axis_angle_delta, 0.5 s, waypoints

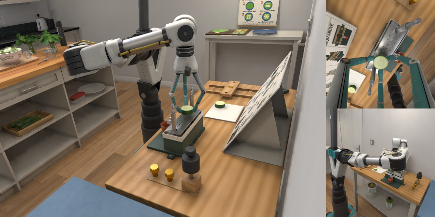R 431 -391 125, 0 0 -100, -100 0 0, 43, tips 0 -28 199, 24 14 199, -25 14 199. Base. Camera 786 -1133 539, -47 76 -44, 87 49 -8

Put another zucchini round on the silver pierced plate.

position: 0.1 0.0 -1.6; gripper: 2.8; thumb: 0.0 0.4 0.0; index: -0.5 -0.3 -0.1; middle: 0.6 -0.3 -0.1
base: 0.0 0.0 0.0
